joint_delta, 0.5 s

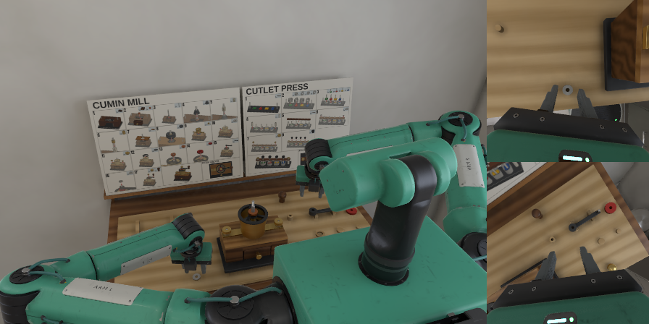R joints 108 34 -109 112 -99 80 103, 585 -141 172, 31 -14 -94, -41 -91 0, 49. L joints 85 65 -101 129 -113 70 50, 480 271 50, 24 -8 -97, -30 -95 0, 40. Torso joints 647. Camera -290 343 932, 80 -23 -55, -27 -96 0

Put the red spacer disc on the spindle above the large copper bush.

R469636454497434442386500 L500500500500500501500500
